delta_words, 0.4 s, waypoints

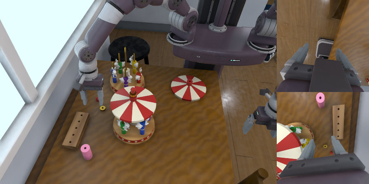R -188 663 569, -1 98 -18, -100 0 5, 56. L 469 702 447, 0 100 0, -99 0 16, 94. Base. Camera 829, 0 73 68, 100 0 0

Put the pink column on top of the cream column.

R left 19 down 35 near 97 tipnear 23 cw 1 tipleft 1 L right 0 tipaway 0 B500500500
